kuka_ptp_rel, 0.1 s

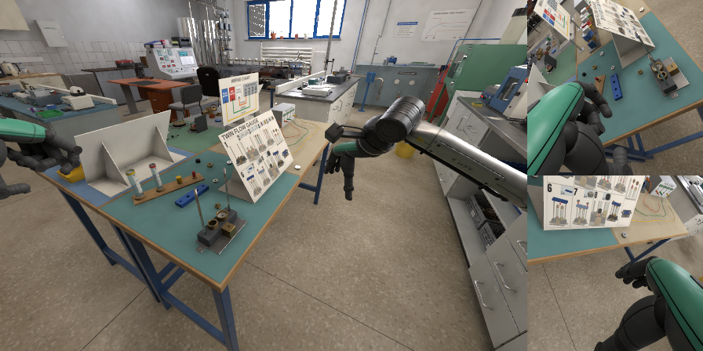R joints 64 63 -46 113 -120 83 -139, 517 -272 244, 0 0 -100, 100 0 0, 96, tips 15 -12 123, 21 106 124, 4 106 125, -13 107 122, -28 104 102. L joints 48 60 -5 114 82 -100 4, 439 296 345, 1 -1 -100, -87 50 -1, 26, tips 16 -18 107, 16 -75 107, 6 -44 74, -10 -41 66, -21 -39 60. Torso joints 304. Base. Head -8 29. Camera 120 -19 540, 83 -12 -54, -14 -99 0

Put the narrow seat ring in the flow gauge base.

R: PTP_REL {A1 -0.13, A2 0.18, A3 0.06, A4 -0.13, A5 0.15, A6 -0.25, A7 -0.18}
L: PTP_REL {A1 0.42, A2 -0.17, A3 -0.42, A4 0.04, A5 -0.16, A6 -0.11, A7 0.22}
L: GRIP(26.1)
SET_base({forward 4.4, left 13.8, turn_left -0.94})
